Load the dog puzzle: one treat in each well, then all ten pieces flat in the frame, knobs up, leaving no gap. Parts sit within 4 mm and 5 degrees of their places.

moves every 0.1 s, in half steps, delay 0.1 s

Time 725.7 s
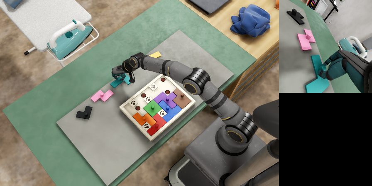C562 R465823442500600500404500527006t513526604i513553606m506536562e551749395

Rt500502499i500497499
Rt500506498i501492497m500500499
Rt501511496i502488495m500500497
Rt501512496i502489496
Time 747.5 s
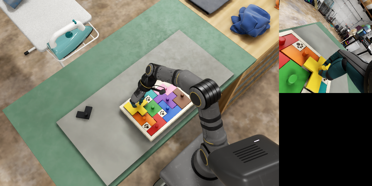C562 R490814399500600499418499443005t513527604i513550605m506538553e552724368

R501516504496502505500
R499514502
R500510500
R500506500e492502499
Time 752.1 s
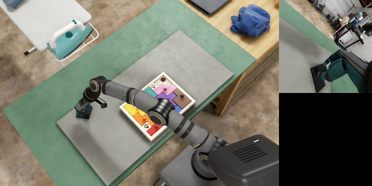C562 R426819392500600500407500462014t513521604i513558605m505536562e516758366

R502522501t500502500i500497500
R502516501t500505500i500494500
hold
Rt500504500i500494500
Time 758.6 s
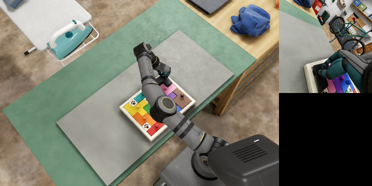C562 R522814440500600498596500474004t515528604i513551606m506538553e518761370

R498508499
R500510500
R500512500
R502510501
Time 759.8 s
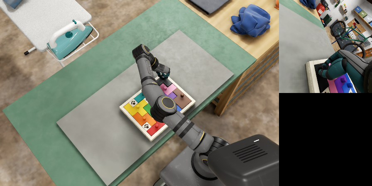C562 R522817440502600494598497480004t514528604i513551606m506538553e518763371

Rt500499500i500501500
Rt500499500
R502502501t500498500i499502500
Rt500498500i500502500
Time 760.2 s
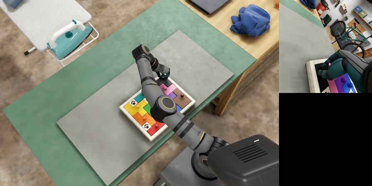C562 R522818440502600494598497480007t514526604i513553606m506538553e518764371

Rt500495500i500506500m500500501
Ri500505500m500500503
Rt500497500m500500505
R500496500t499499500m500500505
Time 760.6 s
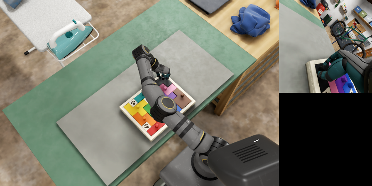C562 R522818440502600494598497480013t514522604i513557606m506538554e518764371

R500482500m499500505
R499466497t499497500i500502499m499500502e498492495
R493454485500498500500t500492500i500507499m500500502
R482450468500494500500t500487500i500512500
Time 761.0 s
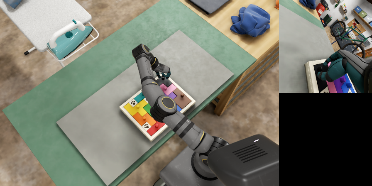C562 R522815440502600494598497480015t513520604i513559605m505537560e518763371

R464448439502478501500t500484500i500516500
R449448412502462501500t500482500i500517500m500499502
R438446389504450501500t500484500i500517499
R433448379504444501500t500486499i500513499
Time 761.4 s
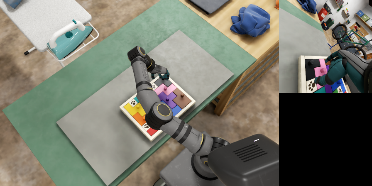C562 R516806430502600495600498491041t513503605i513576605m505537561e512755357

R432448376504440501500e499442336
R432450376502440501500e519450345
R432452380501442503500e534454361
R436456388501446503500
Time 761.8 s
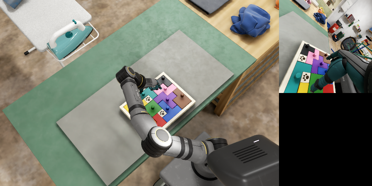C562 R504797408502600499596499527059t513490603i513588604m505536562e511744328

R445464404501456503500
R454476420501470503500
R467490444500484500500
R479500463
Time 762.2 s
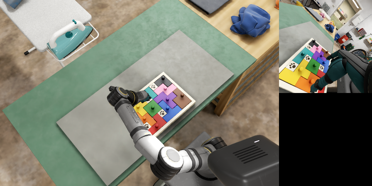C562 R494790390500600501585500553060t513490603i513588604m505536562e518737310

R489504483498498499500
hold
hold
hold
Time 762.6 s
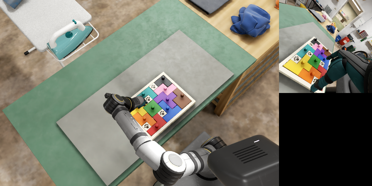C562 R491790385500600500583500556060t513490603i513588604m505536562e520737307

hold
hold
hold
hold
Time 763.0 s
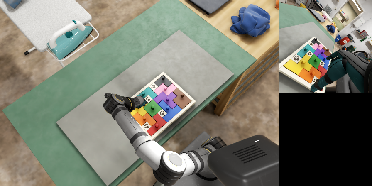C562 R491791385500600500583500556060t513490603i513588604m505536562e520737307

hold
hold
R502500501
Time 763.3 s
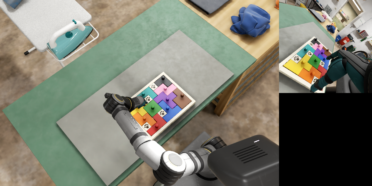C562 R491791385500600500583500556060t513490603i513588604m505536562e520737307

hold
hold
hold
hold
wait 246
done
